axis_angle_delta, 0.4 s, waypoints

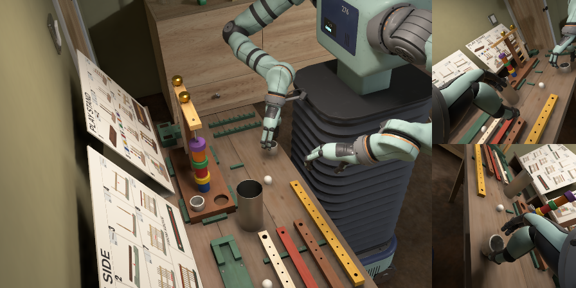R 295 30 51, 1 1 -100, 72 69 1, 51, tips 13 7 105, 18 71 105, 3 71 105. L 294 333 202, 9 -34 -93, -86 44 -25, 51, tips 12 -7 105, 18 -71 105, 4 -71 105. Base. Camera 691 941 882, -18 -75 -64, -95 30 -9

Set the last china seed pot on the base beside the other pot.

right position: 0.1 -0.2 -1.8; rotation: -0.23 -0.96 0.18 0.1; gripper: 3.8; thumb: 0.0 0.6 0.0; index: 0.0 -0.8 0.0; middle: 0.0 -0.8 0.0
left position: 0.1 0.0 0.0; gripper: 5.1; thumb: 0.0 0.0 0.0; index: 0.0 0.0 0.0; middle: 0.0 0.0 0.0
base: 0.0 0.0 0.0
